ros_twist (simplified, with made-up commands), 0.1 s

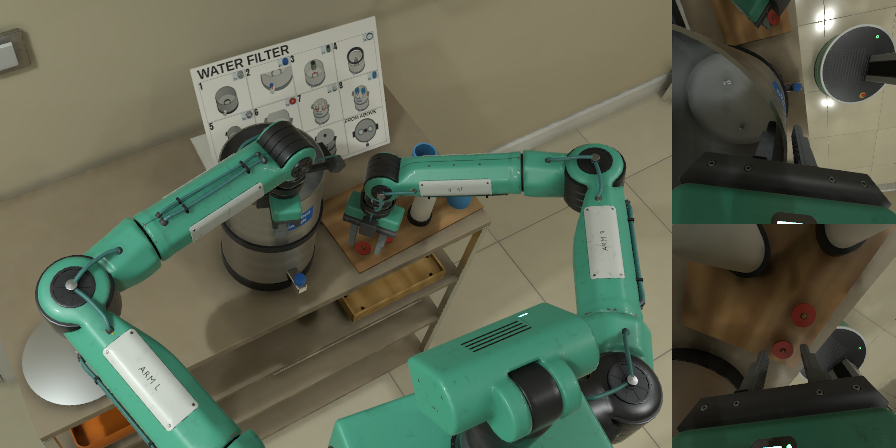R 597 -128 41, -7 7 -100, -65 -76 0, 46. L 573 77 246, 0 1 -100, -98 18 0, 24. Base. Camera -99 349 1374, 48 -27 -84, -36 -93 10

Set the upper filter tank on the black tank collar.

right_twist: {linear: {x: 0.005, y: -0.001, z: -0.031}, angular: {x: 0.01, y: 0.02, z: 0.00}}
right_gripper: {position: 0.006}
left_twist: {linear: {x: -0.001, y: 0.000, z: 0.142}, angular: {x: 0.00, y: 0.00, z: 0.00}}
left_gripper: {position: 0.024}
cmd_vel: {linear: {x: 0.000, y: 0.000}, angular: {z: 0.00}}
